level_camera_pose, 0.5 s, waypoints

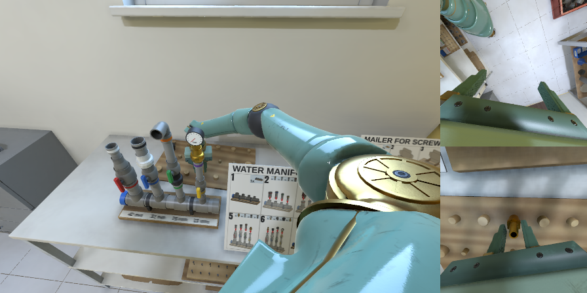R -89 585 534, 1 100 -1, -100 0 -8, 32. L -522 112 -386, 0 100 0, -70 0 -72, 110. Base. Head -46 40. Camera 641, 0 64 77, 100 0 0
R478646384501600499400500492032 L369528153500600500430500428110 B500500500 E500500

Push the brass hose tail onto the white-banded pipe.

R478642384501600499400500493000
